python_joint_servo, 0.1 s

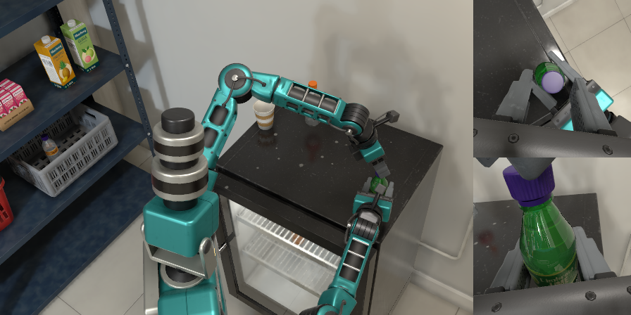R joints 62 -22 -70 39 -119 10 -11, 574 315 95, 50 83 -22, 86 -52 0, 50. L joints -43 138 38 92 -72 57 41, 558 300 198, 39 3 -92, 8 -100 0, 46. Torso joints 205. Camera 159 -593 1230, 2 70 -71, 98 -14 -11
right.servo_j([1.077, -0.377, -1.223, 0.683, -2.080, 0.178, -0.192])
right.gripper.move(0.050)
left.servo_j([-0.743, 2.405, 0.658, 1.614, -1.255, 0.993, 0.713])
left.gripper.move(0.046)
torso.move(0.205)

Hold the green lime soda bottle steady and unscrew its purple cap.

right.servo_j([1.077, -0.377, -1.221, 0.684, -2.083, 0.179, -0.190])
right.gripper.move(0.044)
left.servo_j([-0.811, 2.475, 0.711, 1.428, -1.087, 1.166, 0.562])
